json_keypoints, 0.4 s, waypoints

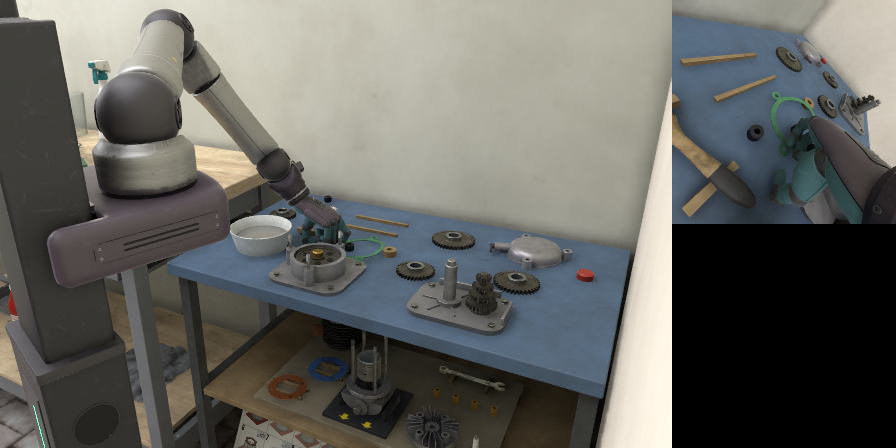R 529 165 -2, 0 0 -100, 59 -81 0, 23, tips 16 21 107, 17 73 108, 7 44 74, -10 40 66, -21 39 60. Base. Camera -256 -797 572, 60 70 -38, 76 -65 -1
{"arm": {"points": [529.3, 164.5, 118.5, 516.8, 182.1, -1.5, 542.1, 147.6, -1.6], "thumb": [16.2, 20.8, 106.8], "index": [16.9, 73.3, 107.5], "middle": [6.6, 44.0, 74.4], "ring": [-10.4, 39.9, 65.9], "little": [-21.5, 39.1, 59.7]}, "base": [0.0, 0.0, 0.000]}

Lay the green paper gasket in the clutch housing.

{"arm": {"points": [539.0, 150.7, 117.0, 526.3, 168.4, -3.0, 551.8, 133.7, -3.0], "thumb": [16.2, 20.6, 106.8], "index": [15.9, 73.3, 107.5], "middle": [6.6, 44.0, 74.5], "little": [-20.7, 39.2, 59.3]}}
